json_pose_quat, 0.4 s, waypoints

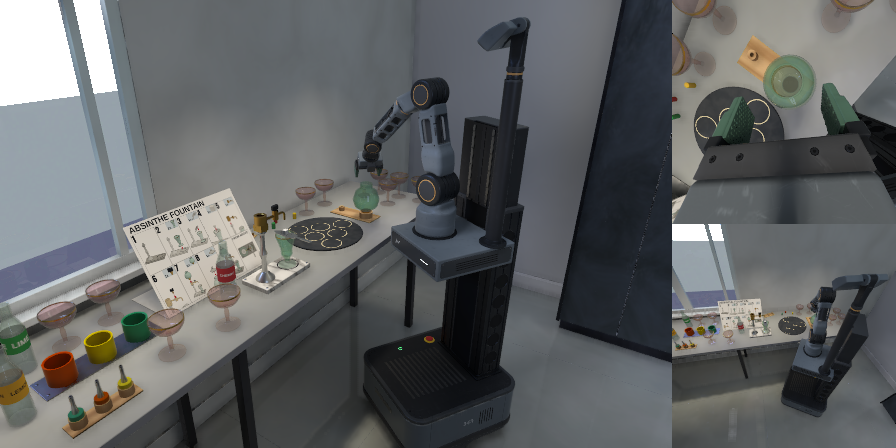R 116 -421 226, -15 -56 -82, -96 27 0, 84. Base. Camera 974 1255 811, -36 -84 -40, -92 40 -2
{"arm": {"position": [0.116, -0.421, 0.226], "rotation": [0.241, 0.577, -0.758, 0.184], "gripper": 0.084}, "base": [0.000, 0.000, 0.000]}

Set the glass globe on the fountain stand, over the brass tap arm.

{"arm": {"position": [0.104, -0.461, 0.166], "rotation": [0.245, 0.577, -0.757, 0.184]}}
